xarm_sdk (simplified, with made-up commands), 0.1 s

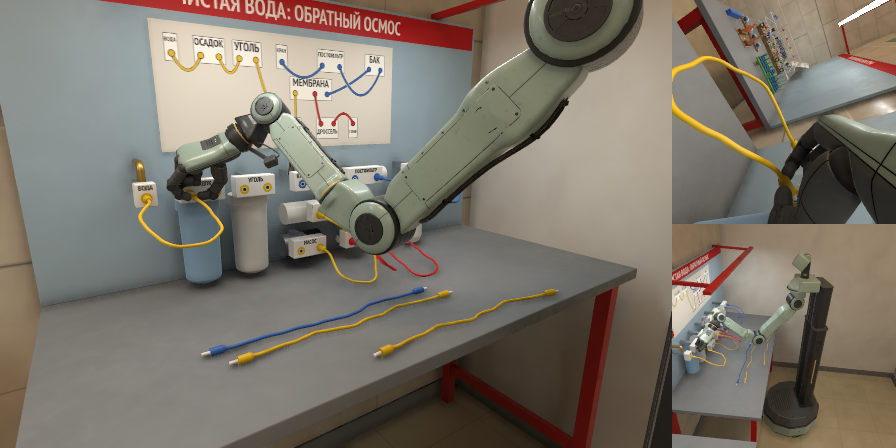R 776 158 237, 53 -1 -85, 29 94 17, 3, tips 21 39 129, 24 68 131, 8 54 76, -13 51 67. Base. Camera -41 609 396, 64 -73 -24, -76 -65 -1
arm.set_servo_cartesian([776.3, 158.3, 237.3, 168.5, 30.1, 157.3])
arm.set_gripper_position(19)
arm.move_thumb(21.4, 39.4, 128.6)
arm.move_index(24.4, 67.9, 130.8)
arm.move_middle(8.3, 54.1, 75.8)
arm.move_ring(-13.5, 51.4, 66.8)
base.move(0.0, 0.0, 0.0)

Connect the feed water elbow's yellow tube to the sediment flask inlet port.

arm.set_servo_cartesian([780.2, 156.9, 237.2, 168.5, 30.1, 157.3])
arm.set_gripper_position(0)
arm.move_thumb(22.2, 45.5, 126.2)
arm.move_index(25.4, 62.0, 127.8)
arm.move_middle(8.3, 54.6, 76.1)
arm.move_ring(-13.5, 51.5, 66.7)
base.move(0.1, 0.0, 0.0)
